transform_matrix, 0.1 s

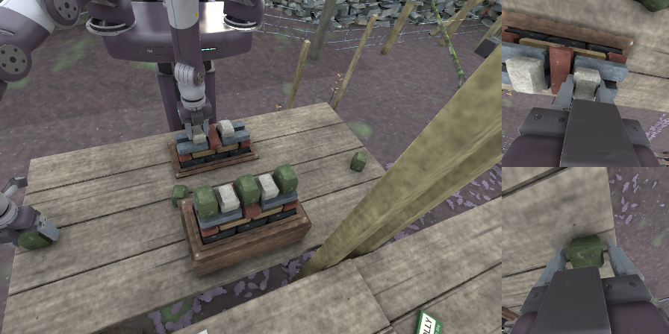R 510 -457 832, 0 0 -100, 1 -100 0, 79. L 272 4 913, -1 0 -100, 12 -99 0, 43. Base. Camera 877 -15 1513, -57 21 -79, 24 97 8
right matrix: 1.000 0.006 0.003 0.510 0.006 -1.000 0.002 -0.457 0.003 -0.002 -1.000 0.832; gripper: 0.079
left matrix: 0.993 0.120 -0.007 0.272 0.120 -0.993 0.004 0.004 -0.006 -0.005 -1.000 0.913; gripper: 0.043
base: 0.000 0.000 0.000

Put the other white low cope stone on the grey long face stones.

right matrix: 1.000 0.006 0.002 0.510 0.006 -1.000 0.003 -0.458 0.002 -0.003 -1.000 0.833; gripper: 0.047
left matrix: 0.993 0.121 -0.007 0.273 0.121 -0.993 0.003 0.004 -0.006 -0.004 -1.000 0.914; gripper: 0.058
